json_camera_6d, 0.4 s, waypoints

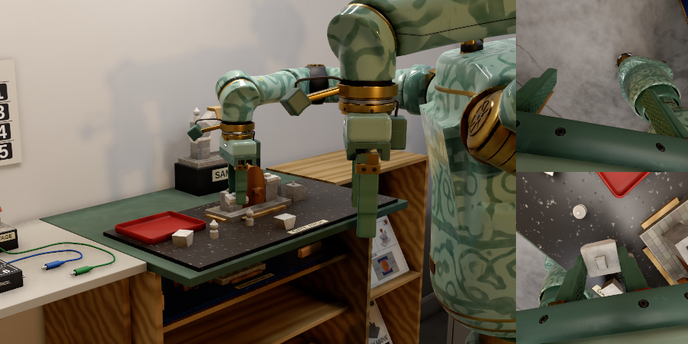R -42 48 1451, -1 97 23, -30 -22 93, 40. L 124 46 841, 0 97 23, 8 -23 97, 110. Base. Camera 468, 0 -97 -23
{"right": {"position": [-0.042, 0.048, 1.451], "rotation": [-0.953, 0.064, -0.296, -0.303, -0.218, 0.928], "gripper": 0.040}, "left": {"position": [0.124, 0.046, 0.841], "rotation": [-0.997, -0.016, 0.079, 0.081, -0.231, 0.970], "gripper": 0.110}, "base": [0.000, 0.000, 0.000]}

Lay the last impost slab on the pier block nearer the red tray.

{"right": {"position": [-0.058, 0.011, 1.523], "rotation": [-0.785, 0.137, -0.604, -0.619, -0.183, 0.764], "gripper": 0.030}, "left": {"position": [0.124, 0.046, 0.842], "rotation": [-0.997, -0.016, 0.079, 0.081, -0.230, 0.970], "gripper": 0.110}, "base": [0.000, 0.000, 0.000]}
